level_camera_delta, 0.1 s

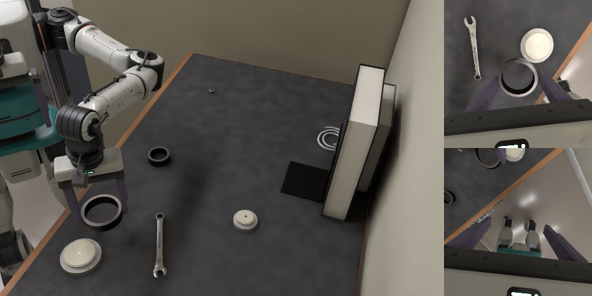R -441 622 715, 0 100 0, -90 0 -44, 128. L -254 769 608, 0 100 1, -96 0 -27, 89. Camera 842, 1 68 73, 100 -2 0

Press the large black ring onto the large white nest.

R500500500 L474501456499500500490
